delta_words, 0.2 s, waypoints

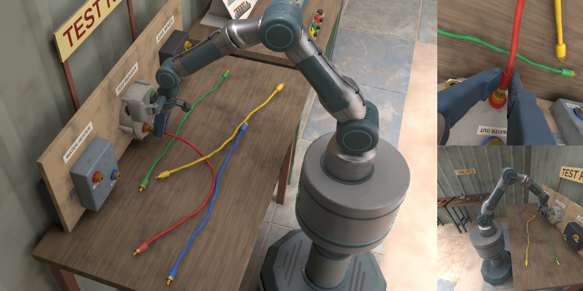R -205 1170 1163, -24 97 -4, -29 -11 -95, 16. Base. Camera 1259, 0 73 69, 100 0 0

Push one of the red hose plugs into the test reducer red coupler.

R left 4 up 1 away 1 tipaway 0 close 16
